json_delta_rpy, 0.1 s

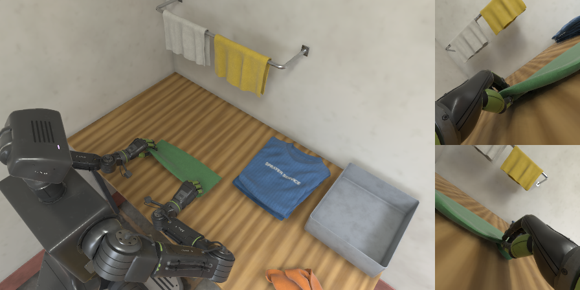R 444 -54 834, 67 8 -74, 73 6 68, 0, tips 16 41 123, 21 57 125, 4 55 124, -12 52 121, -28 54 109. L 465 237 832, 66 -6 -75, -74 5 -67, 1, tips 18 -42 122, 21 -59 125, 4 -57 124, -12 -54 122, -27 -56 109. Base. Camera 4 -580 1924, 48 43 -76, 66 -75 0

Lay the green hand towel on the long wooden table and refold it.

{"right": {"thumb": {"thumb_x": -0.6, "thumb_y": -5.5, "thumb_z": 2.2}, "index": {"index_x": 0.3, "index_y": 3.8, "index_z": 0.9}, "middle": {"middle_x": 0.3, "middle_y": 3.8, "middle_z": 1.3}, "ring": {"ring_x": 0.0, "ring_y": 3.6, "ring_z": 1.0}, "little": {"little_x": 0.0, "little_y": 3.0, "little_z": 0.0}}, "left": {"grip": 0.00, "thumb": {"thumb_x": -0.5, "thumb_y": 7.0, "thumb_z": 2.0}, "index": {"index_x": -0.2, "index_y": -4.0, "index_z": 1.6}, "middle": {"middle_x": -0.2, "middle_y": -1.4, "middle_z": 0.9}, "ring": {"ring_x": 0.0, "ring_y": -3.5, "ring_z": 0.0}, "little": {"little_x": 0.0, "little_y": -3.0, "little_z": 0.0}}}
